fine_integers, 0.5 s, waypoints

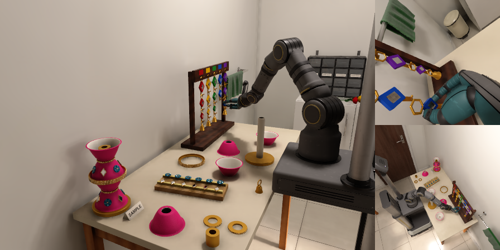R 543 -360 167, 99 -2 -10, -8 -74 -67, 9, tips 13 23 105, 13 51 105, 5 38 53. Base. Camera 17 1027 537, 46 -83 -31, -88 -47 -3
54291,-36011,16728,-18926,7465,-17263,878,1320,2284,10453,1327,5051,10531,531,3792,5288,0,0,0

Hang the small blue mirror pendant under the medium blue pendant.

55149,-37975,16935,-18348,6995,-18049,0,1420,3404,10154,1473,3888,10163,527,3739,5349,-4,-10,-1
